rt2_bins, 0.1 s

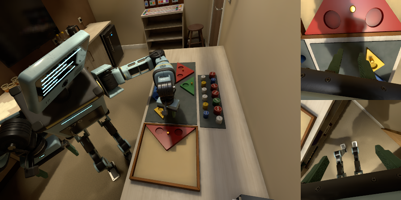R 413 -128 274, 0 0 -100, 0 -100 0, 110. L 443 401 105, -2 7 -100, -91 -41 -1, 36. Base. Camera 850 71 767, -62 35 -70, 62 76 -17

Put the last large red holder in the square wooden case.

0 128 128 128 128 128 128 0 117 144 128 129 128 149 172 128 128 128
